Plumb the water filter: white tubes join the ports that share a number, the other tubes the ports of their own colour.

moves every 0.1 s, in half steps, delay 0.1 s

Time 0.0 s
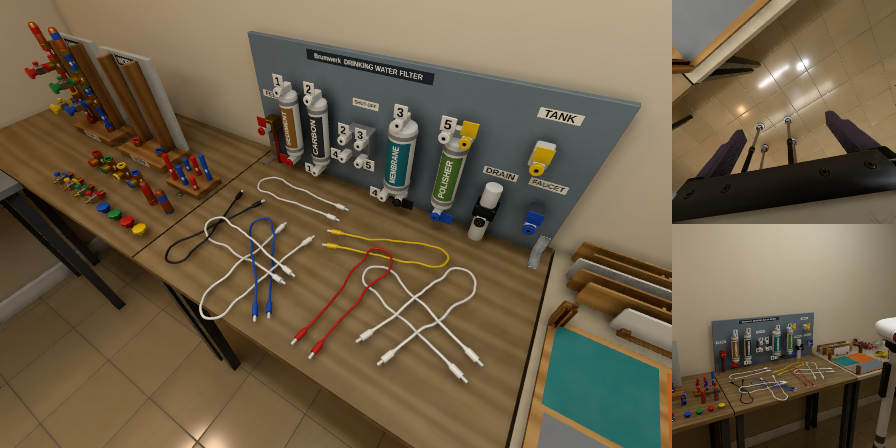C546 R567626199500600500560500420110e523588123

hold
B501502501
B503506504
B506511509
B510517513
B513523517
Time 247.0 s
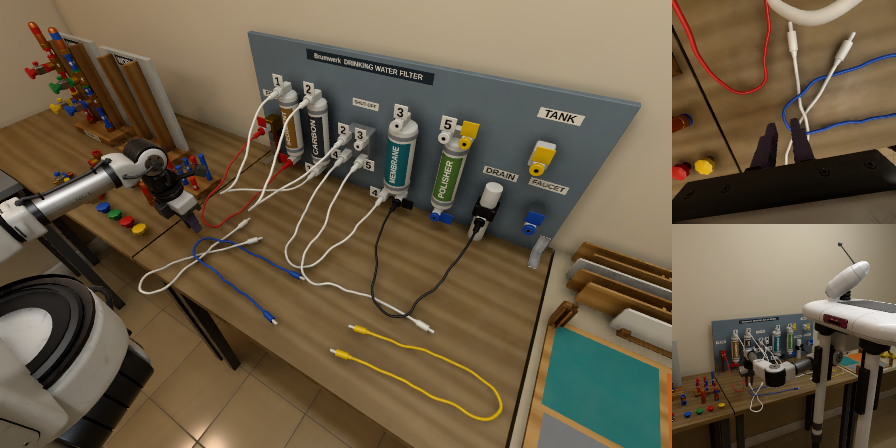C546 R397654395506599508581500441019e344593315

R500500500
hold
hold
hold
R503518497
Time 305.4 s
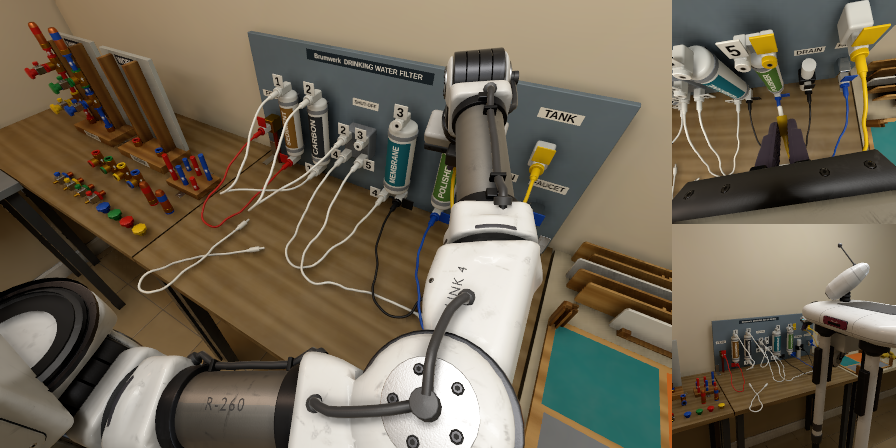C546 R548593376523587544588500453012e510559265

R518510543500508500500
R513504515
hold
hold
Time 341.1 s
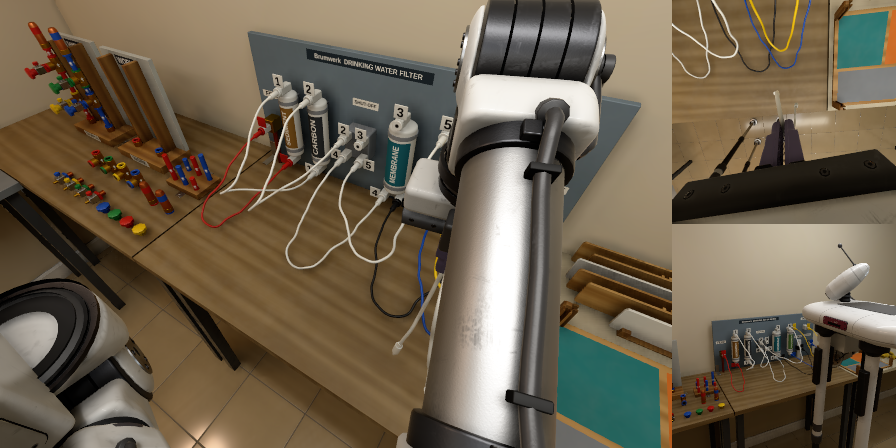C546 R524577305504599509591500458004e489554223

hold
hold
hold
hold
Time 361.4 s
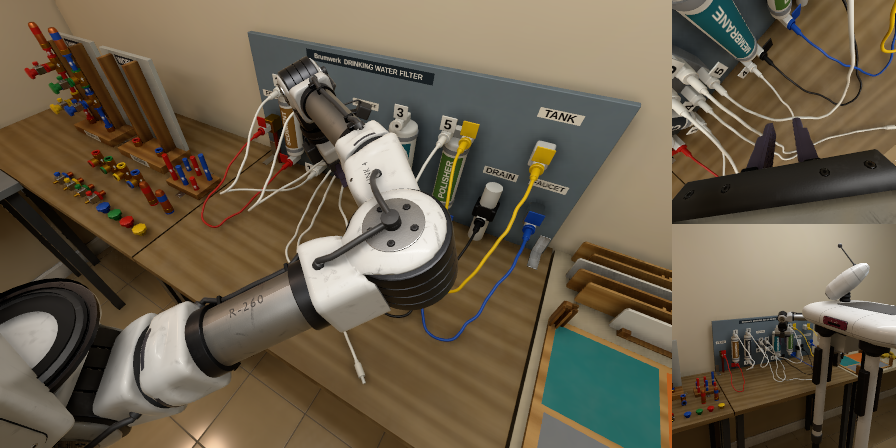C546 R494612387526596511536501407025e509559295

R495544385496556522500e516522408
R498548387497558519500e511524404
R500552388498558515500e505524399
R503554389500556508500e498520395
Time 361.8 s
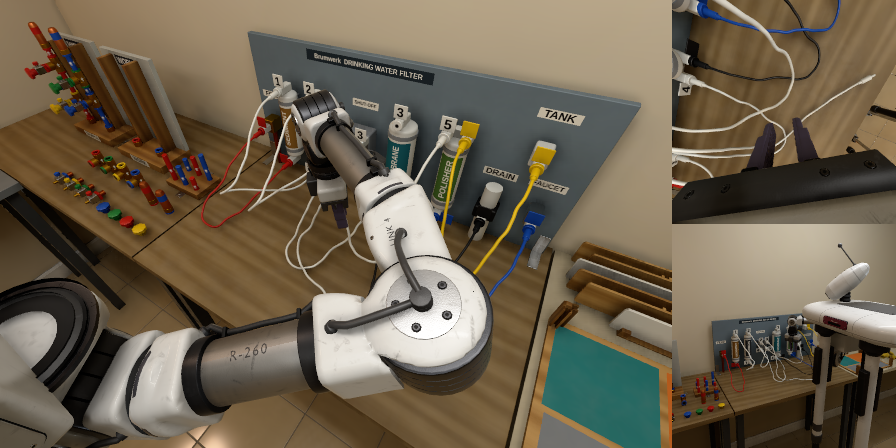C546 R494621364513599500498501400025e512562277

R505554391501554502500e490514397
R507554390496554495500e484504405
R509556392492554488500e479492425
R509556392489552482500
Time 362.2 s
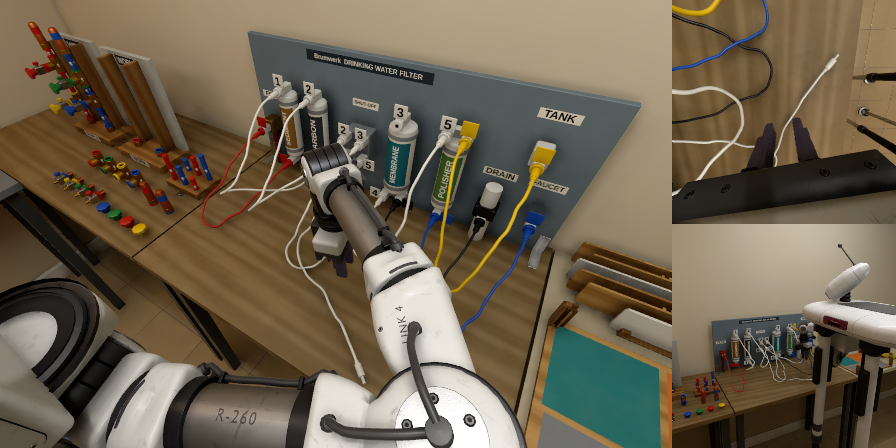C546 R495632342510599496460500408025e510565256

R512556393483552478500
R511556397479550475500
R511558406475546476500
R508554423476538480500
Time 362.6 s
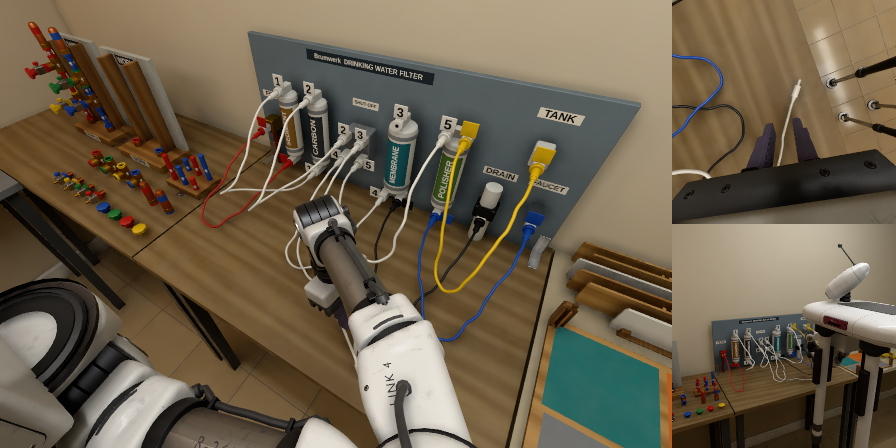C546 R497643320520596480430500429025e507563247

R505546449482528486500e510506522
R501532473490516492500
hold
R499504498
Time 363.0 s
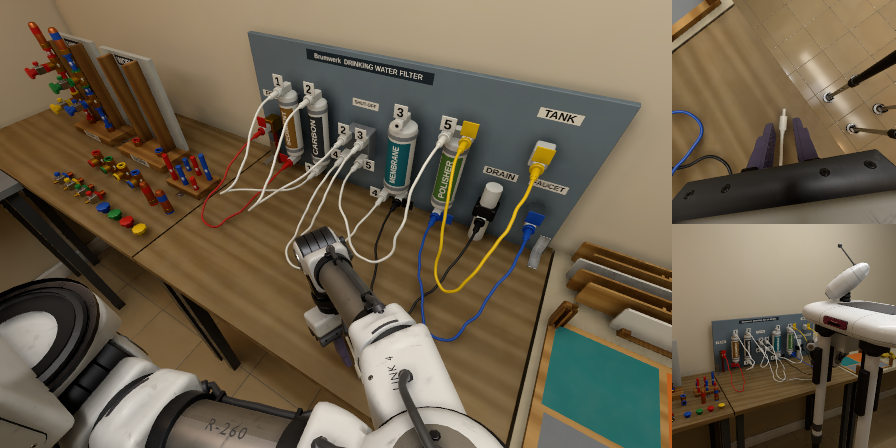C546 R498653309524590463417500445025e508564251

hold
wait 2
R505520505500502500503
R508540508500504500500
R508554508
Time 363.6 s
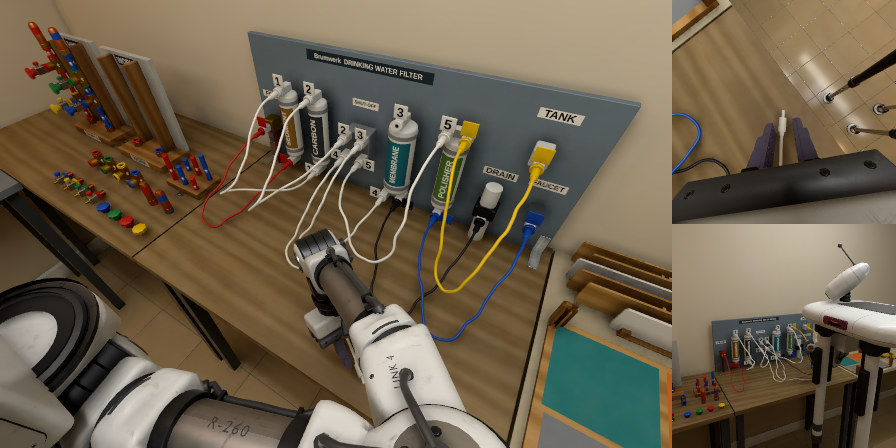C546 R499654309524590463416500445025e509565251

R504556505e514562506
R501552502e512572497
R501542502500500500500e507566496
R501524502
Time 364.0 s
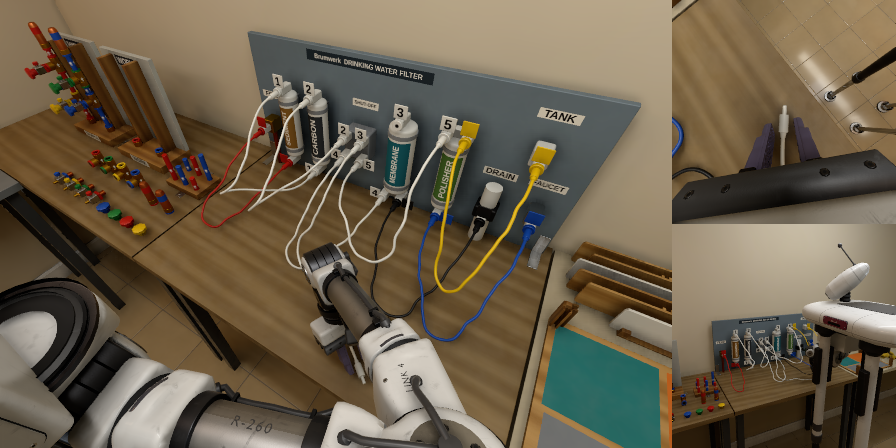C546 R500665310523590462415500447028e512577253

hold
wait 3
R500500500500500500472
hold
hold
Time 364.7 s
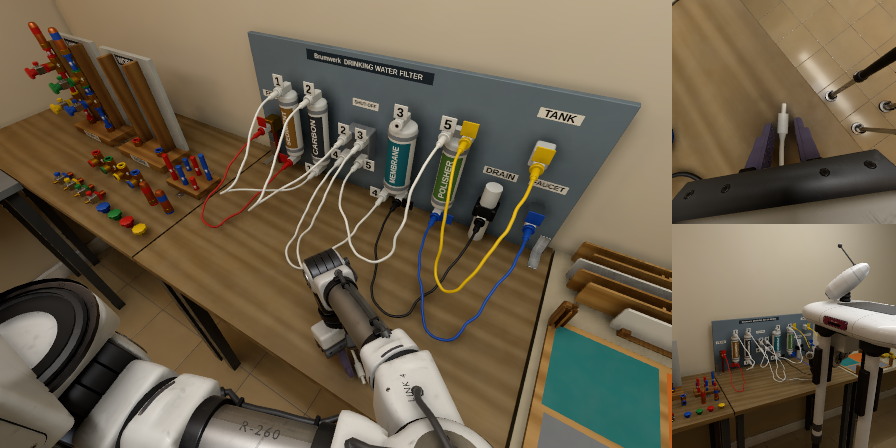C546 R500668310524590462415500447028e512581253

hold
hold
hold
R500484500502496501500
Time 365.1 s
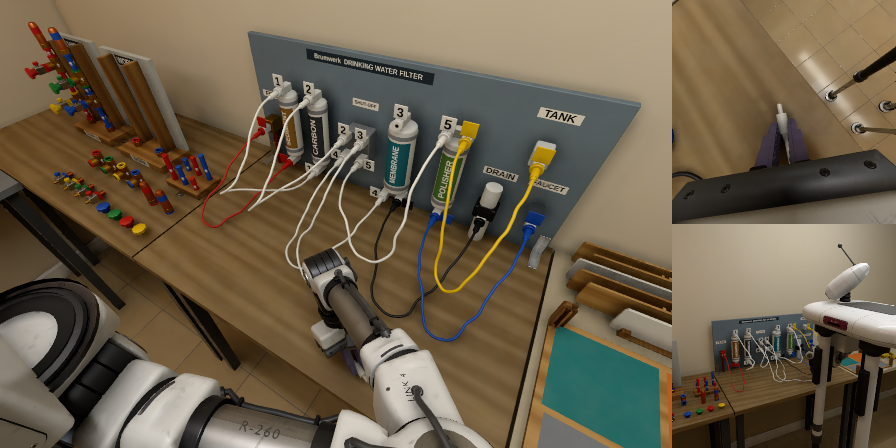C546 R500668310524590462415500447012e512581253

R501454502507492504500
R504424513510478508500
R509406531511458511500
R511402549509442510500e481440478
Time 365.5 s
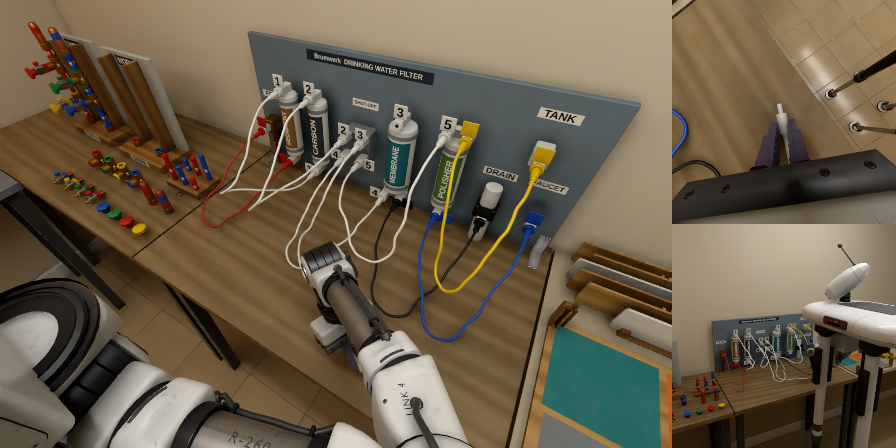C546 R500660311524592468419500441012e510576248

R512402559504434505500e487440504
R512406567499432498500e493444521
R511410572496430495500e495452528
R509412570498430492500e493460521
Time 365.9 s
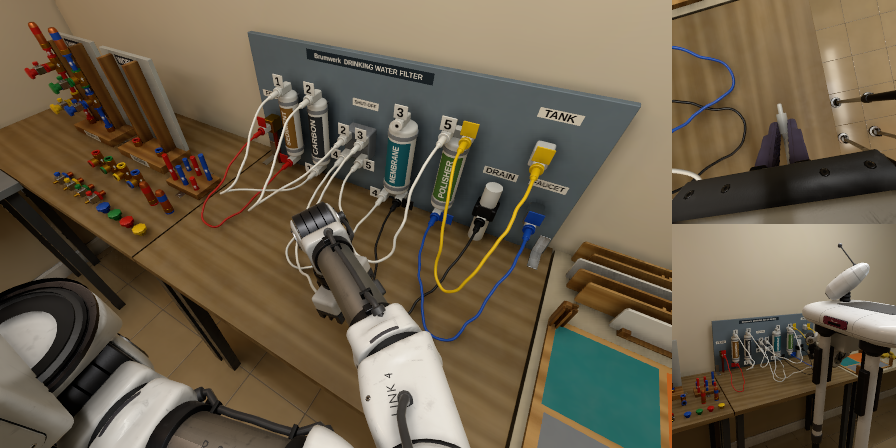C546 R502641322531594483451500413012e507564247

R507410569497430490500e492462515
R504410565500430492500e493478506
R499412565500430492500e505512503
R498412567500430494500e509522504
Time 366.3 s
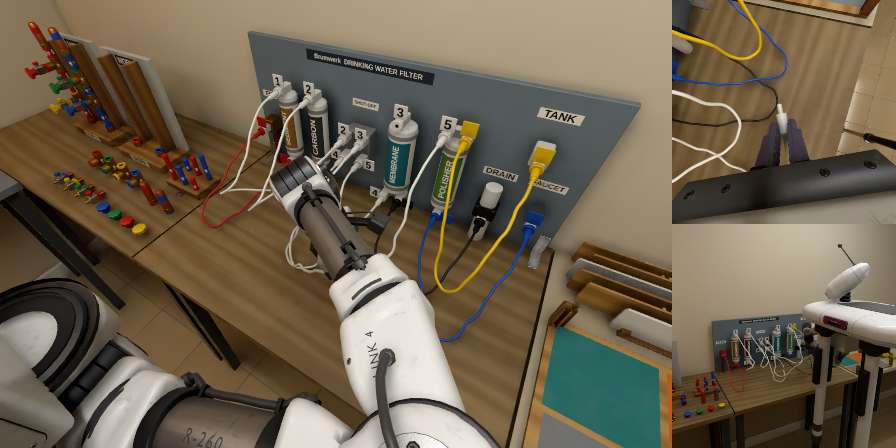C546 R503622336541591499498500400012e506557251

R497410573500434494500
R504418588501442496500
R513436608501452498500
R526458624502460499500e517498584
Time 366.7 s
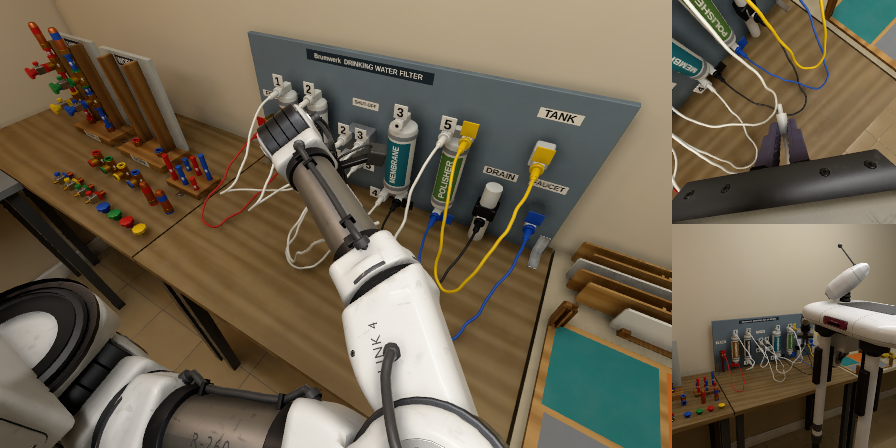C546 R503605351541589518542499409012e508559254

R534476632500462500500e517504591
R537486633500462500500e514512596
R537492633502462499500e511520599
R536494631502462499500e504518596
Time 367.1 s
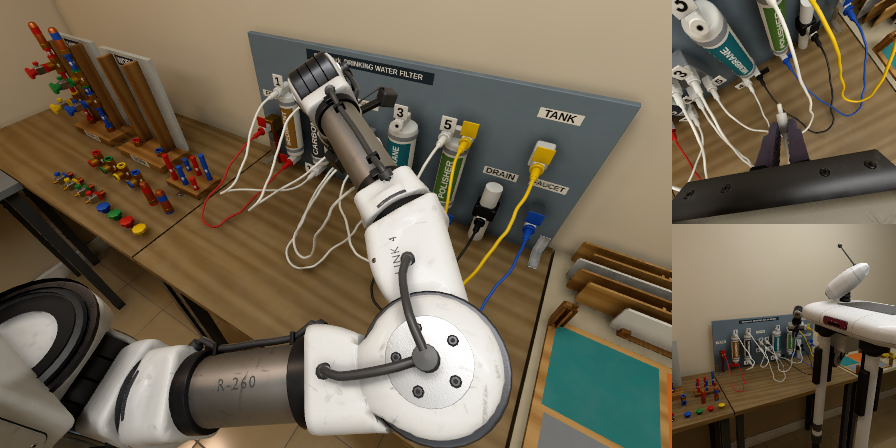C546 R509598376534590529565500424012e511560273

R535494627502464499500e499518594
R532496609502470499500e495518586
R529498581501482498500e493514566
R522502548499492498500e494508539
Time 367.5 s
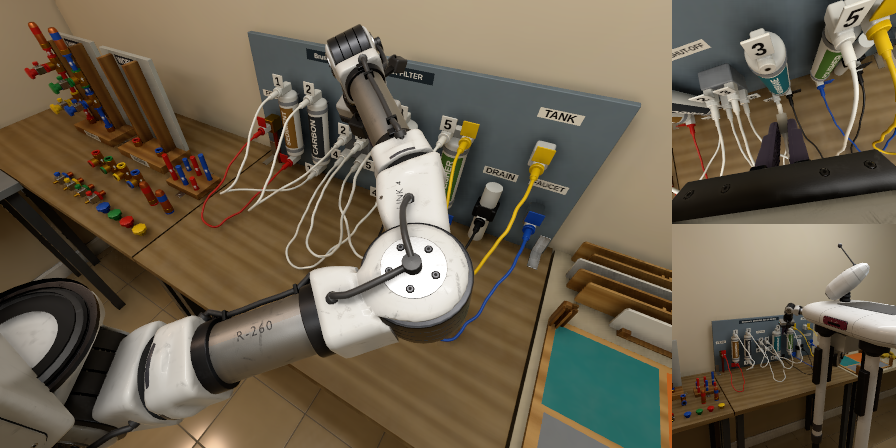C546 R515596401525589537582501443012e511563292

R512502520
R505502503500500500500
R502500499
hold
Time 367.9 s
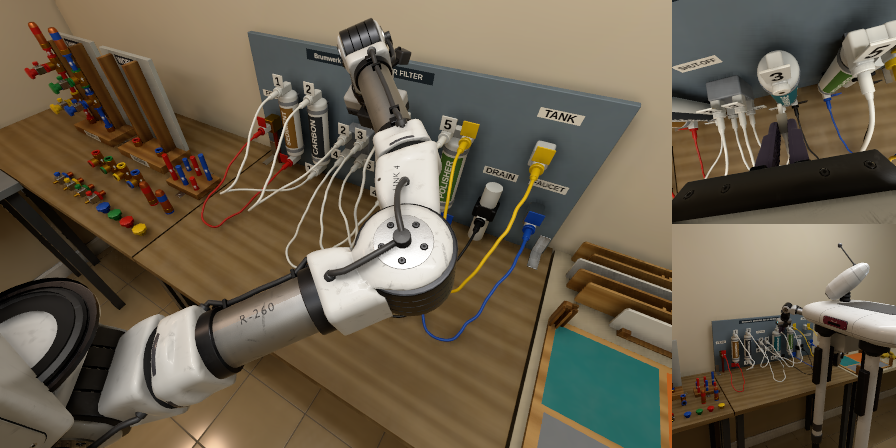C546 R518596408525589538584500446012e510564297

hold
hold
hold
hold
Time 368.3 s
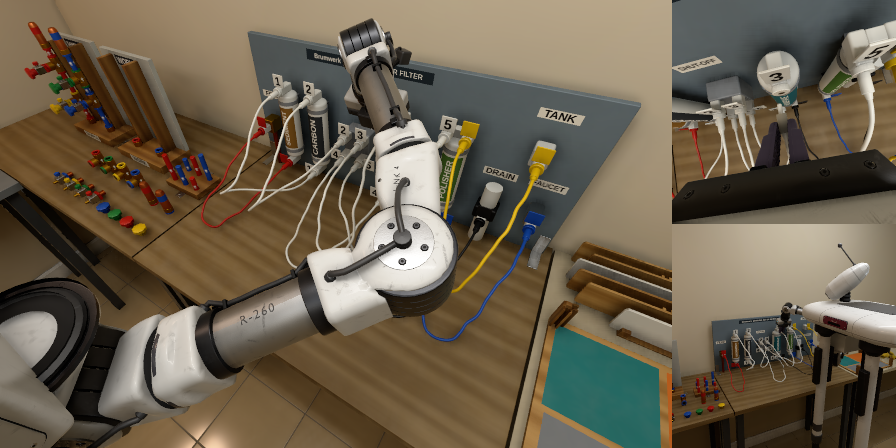C546 R518596408525589538584500446012e510564297

hold
hold
R506500500500498500500
R515498502
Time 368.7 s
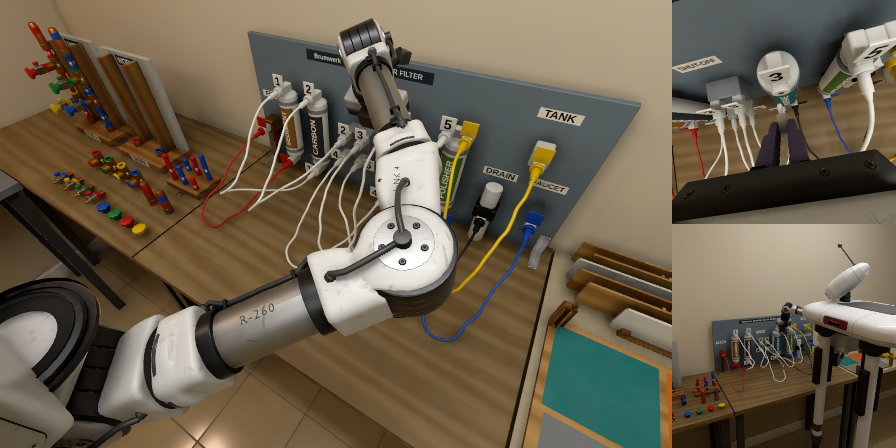C546 R518596408525589538584500446012e510564297

R516498506
R511500509
R508500512
R507500510
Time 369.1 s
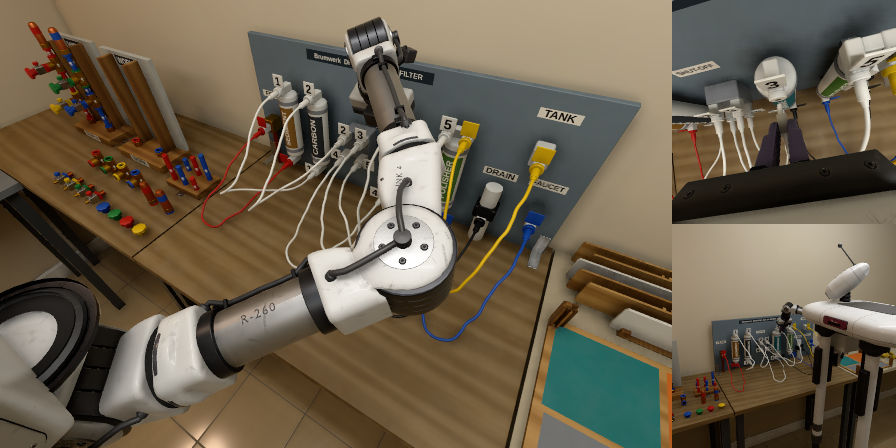C546 R521596409524589538584500446012e510565298

R507500510
R506500507
R504500507
hold
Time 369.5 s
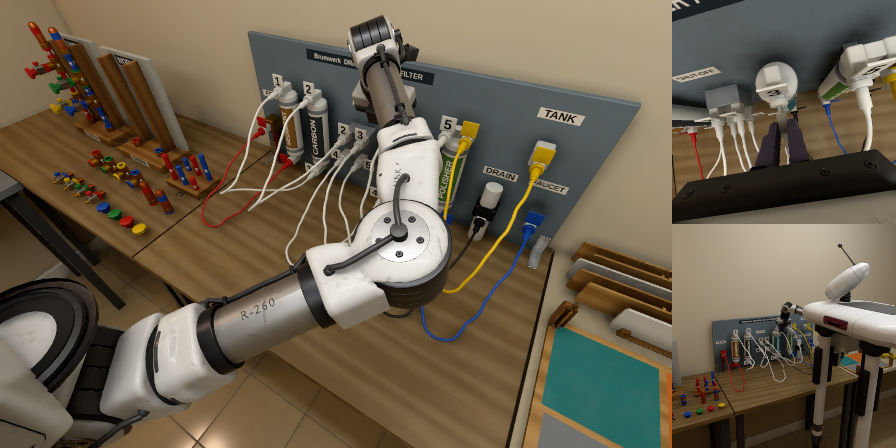C546 R522596410524589538584500446012e510565300

hold
hold
R507500510
R512500522
R518500526
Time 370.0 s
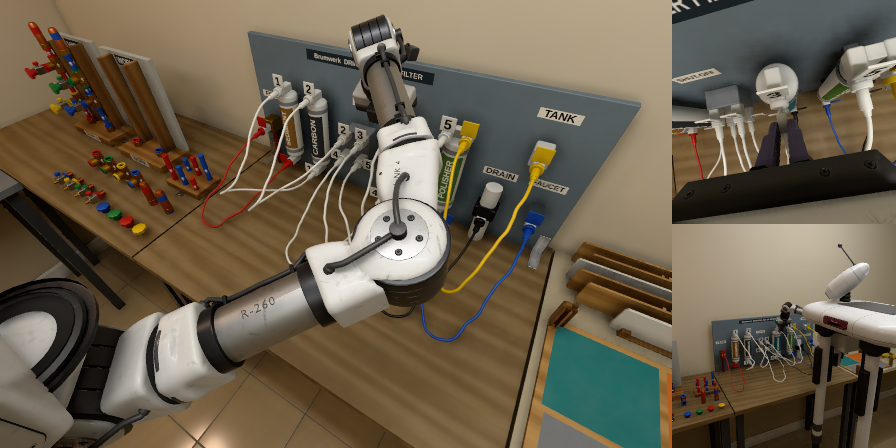C546 R522596411524589538584500446012e509565301

R518500528
R518500526
hold
R511502516
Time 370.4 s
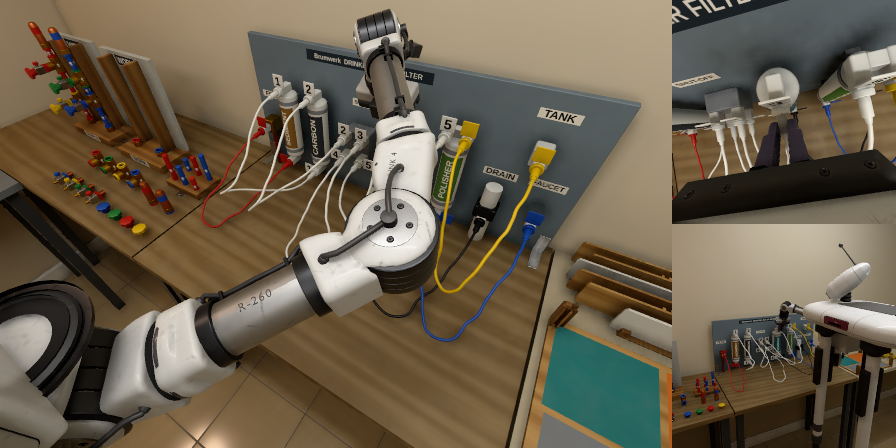C546 R523596413523591535584500446012e508566305

R504504507e504496484
R501504502
R499504498
R498504499
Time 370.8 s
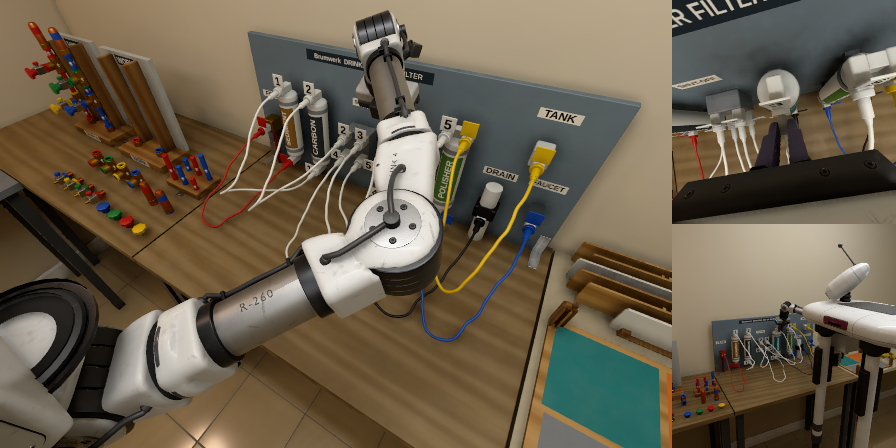C546 R523596413524590537584500446012e509565303

R498502499
hold
hold
R498502499498500501520
hold
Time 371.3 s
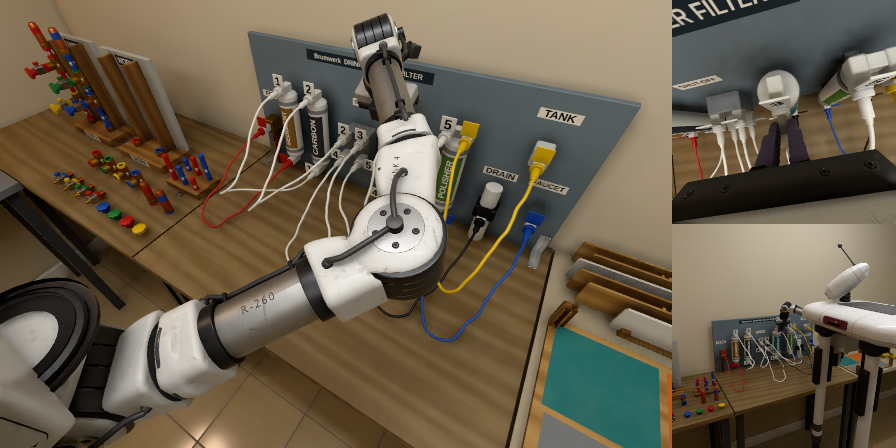C546 R523596413525589538584500446012e509565302

hold
hold
hold
hold
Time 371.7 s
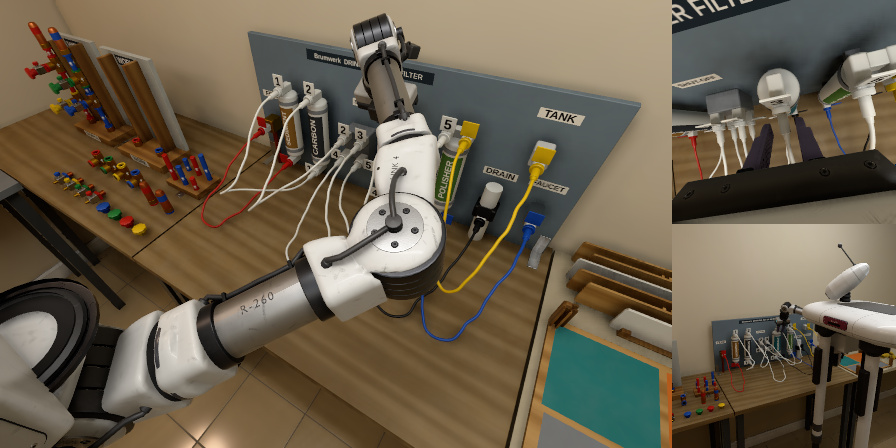C546 R523596413525589538584500446032e509565302

R495488491502500499500
R485464475504500499500
R469450448506500498500
R449450421507500496500e508472417
R437464401507500496500e509474396
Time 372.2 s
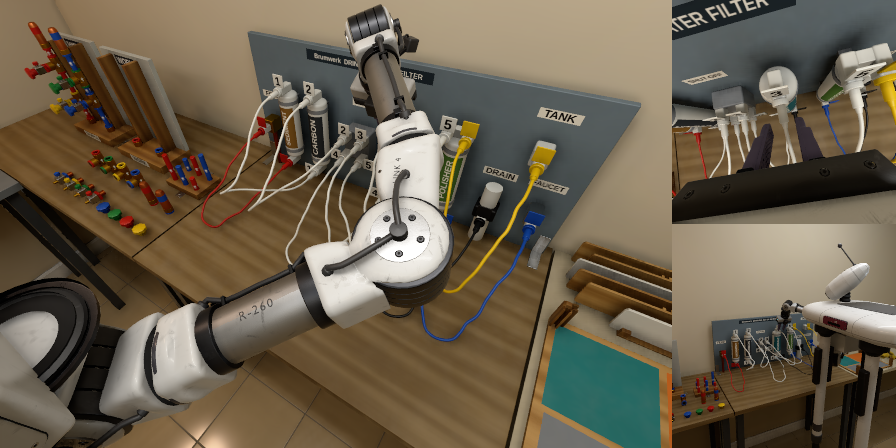C546 R520590408525588540584500446032e510563297

R428474391505500496500e504480395
R426482390e499486401
R426484390e495490406
R428482391500500500500e490492411
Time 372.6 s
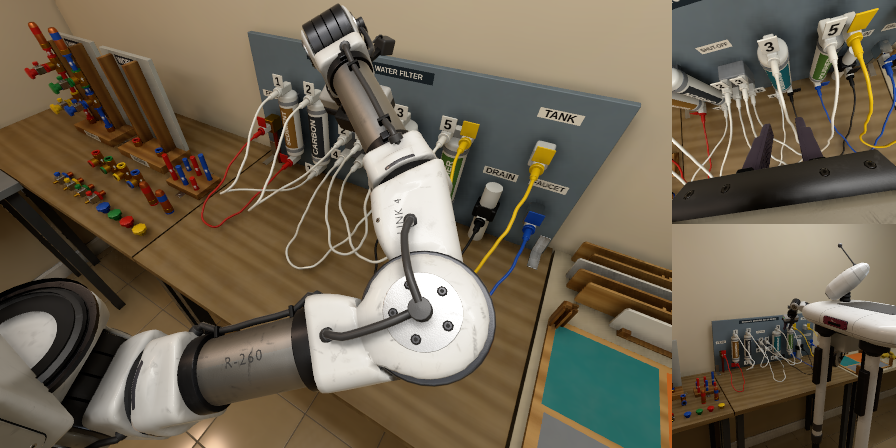C546 R507585387528586543584500446032e511559277

R431482393e487496416
R442492412500500500500e489500430
R461510440e493506452
R479518469
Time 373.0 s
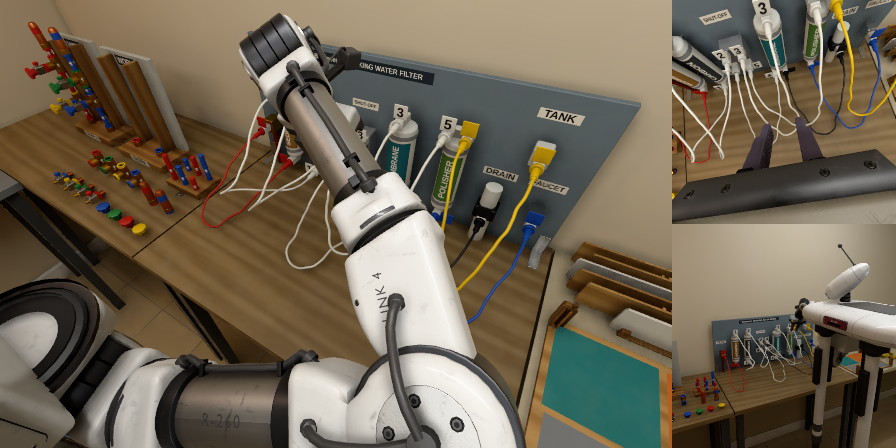C546 R493581367529585544584500446032e508558260

R490512488
R497502497
hold
hold
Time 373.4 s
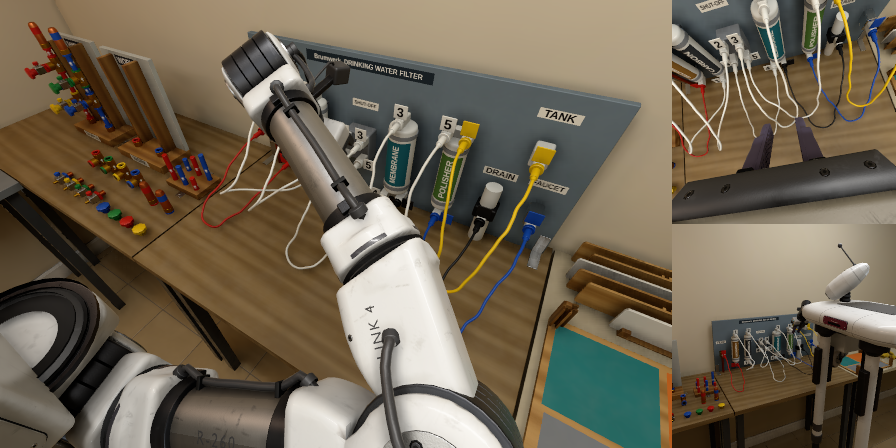C546 R491584362528585544584500446032e508559256

hold
hold
hold
hold
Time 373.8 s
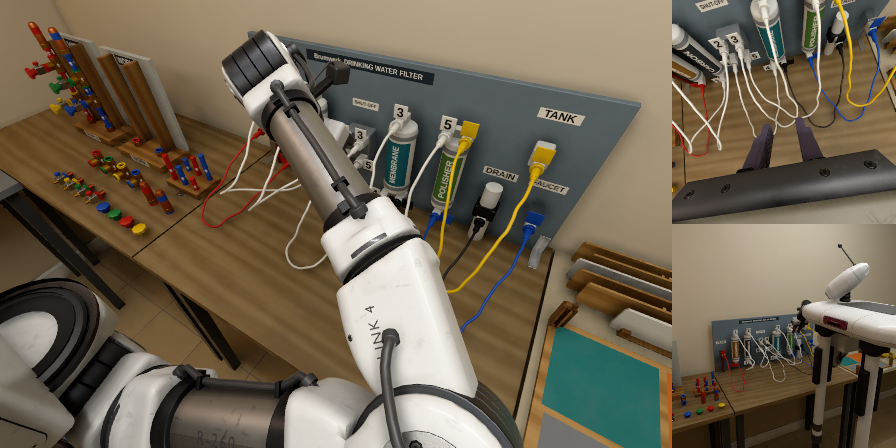C546 R491584362528585544584500446032e508559256

hold
hold
hold
hold
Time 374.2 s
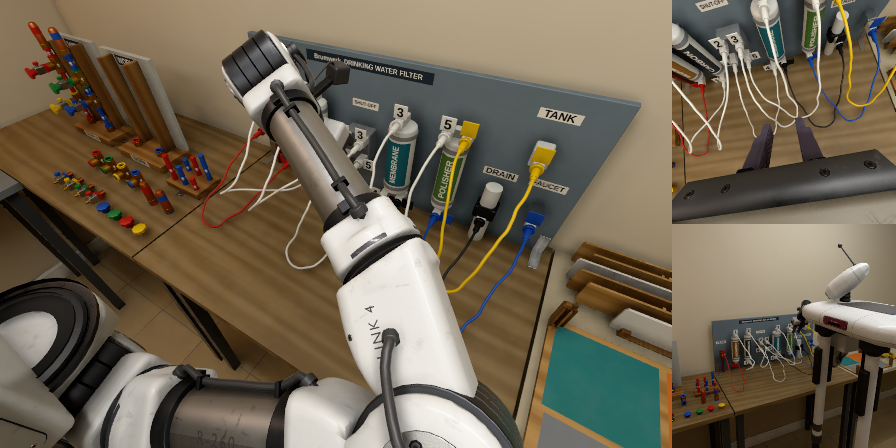C546 R491584362528585544584500446032e508559257

done
